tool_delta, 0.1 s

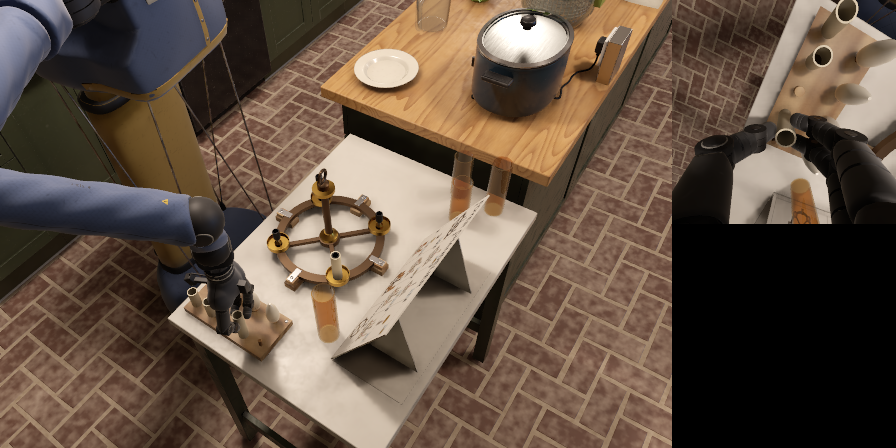R -302 1159 707, 0 100 0, 23 0 97, 15, tips 0 -20 176, 15 17 178, -15 18 178. Base. Camera 1255, -5 77 64, 100 7 0

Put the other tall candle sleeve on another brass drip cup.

R499500494500500500485t500512495i500491496m500492496 B500500500
